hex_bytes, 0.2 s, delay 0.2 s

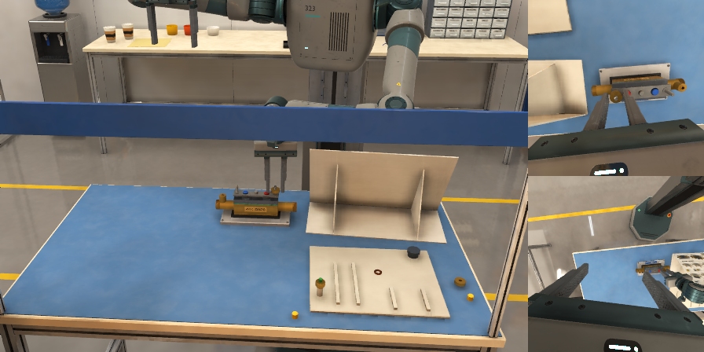R -285 371 1673, 0 100 0, 95 0 -32, 128. L 33 782 1463, 0 100 1, -100 0 0, 34. Base. Camera 889, 0 45 89, 100 0 0

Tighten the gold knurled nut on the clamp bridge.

8008008008008008000007FB7FA8057F57FC5FFBB3800800800
